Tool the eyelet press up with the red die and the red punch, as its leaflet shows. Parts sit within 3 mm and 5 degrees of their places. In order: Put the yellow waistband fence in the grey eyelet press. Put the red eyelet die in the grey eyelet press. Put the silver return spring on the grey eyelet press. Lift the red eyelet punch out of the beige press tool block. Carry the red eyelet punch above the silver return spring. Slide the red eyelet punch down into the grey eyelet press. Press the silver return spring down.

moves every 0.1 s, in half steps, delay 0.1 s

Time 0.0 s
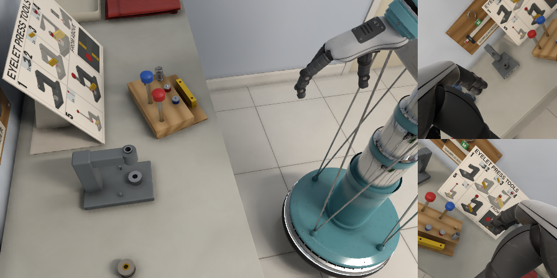C552 R515595458500600500401500486096t515488623i521606624m504606625e585585503 L558600367500600500599500514096t515512623i521394624m504394625e623608353

hold
B503501502
B511504508
B523508515
B534513522
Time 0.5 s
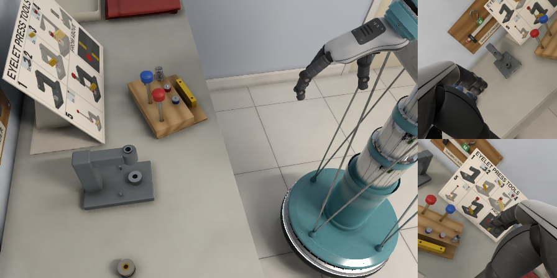C552 R511595453500600500401500484096t515488623i521606624m504606625e578585499 L555600363500600500599500516096t515512623i521394624m504394625e620608350

B543517529
B550520534
B555521537
B558523539
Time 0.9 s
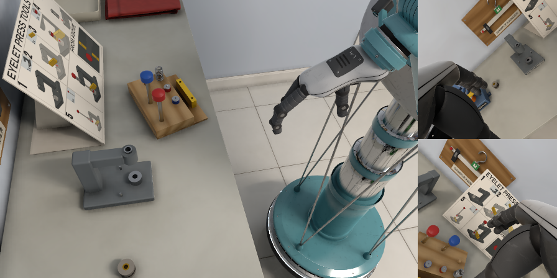C552 R487595426500600500404500474096t515488623i521606624m504606625e550585480 L541600342500600500597500526096t515512623i521394624m504394625e607608336

B559523540
B558523540
B554522538
B548519533
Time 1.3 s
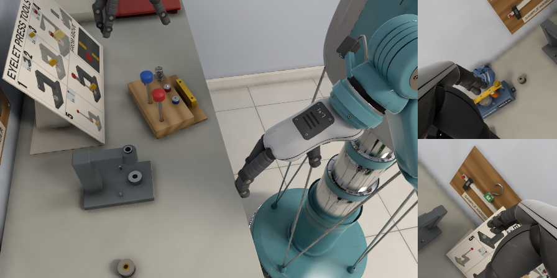C552 R462595392500600500407500462096t515488623i521606624m504606625e519585453 L526601314500600500593500538096t515512623i521394624m504394625e593608317

B541516528
B532512522
B522508515
B511504508
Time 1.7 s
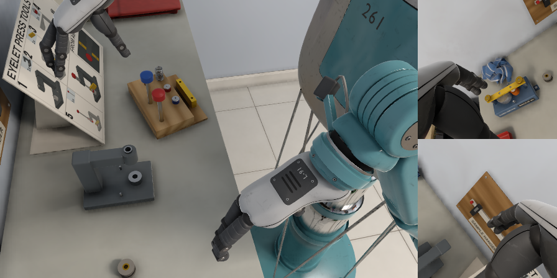C552 R450595371500600500410500456096t515488623i521606624m504606625e502585436 L519601298500600500590500544096t515512623i521394624m504394625e586608305

hold
hold
hold
hold
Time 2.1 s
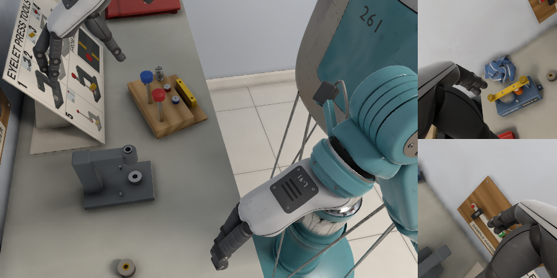C552 R451595370500600500410500455096t515488623i521606624m504606625e502585435 L520600298500600500590500544096t515512623i521394624m504394625e586608305

hold
hold
hold
R503504505502492499500t500503501i500497501m500497500
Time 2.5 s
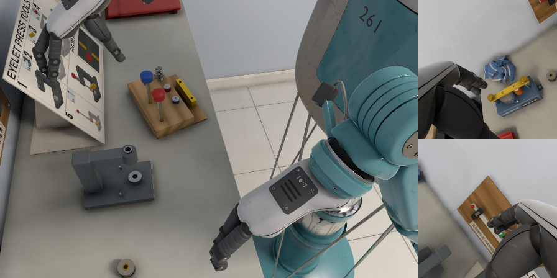C552 R451595370500600500410500455096t515488623i521606624m504606625e502585435 L519600297500600500590500544096t515512623i521394624m504394625e586608305

R509510511501484497500t500508501i500492501m500491500
R514520520501472495500t500512501i500489501m500488500
R521526527503458494500t500512500i500488500m500488500
R527532535504448491500t500511500i500489500m500488500
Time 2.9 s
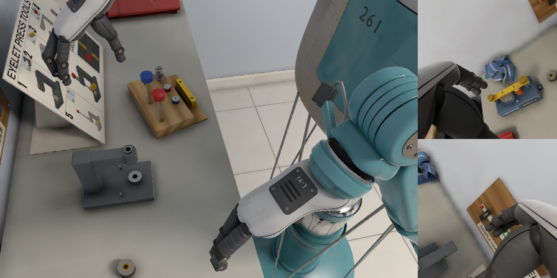C552 R453599374503600502421504438079t515500624i521594626m504595625e504585442 L519600297500600500590500544096t515512623i521394624m504394625e586608305

R532538539505440488500t500512500i500489500m500488500
R531542542505436488500t500514500i500489500m500488500
R531542542505436488500t500512500i500489500m500488500
R533542541506436487500t500511500i500488500m500488500
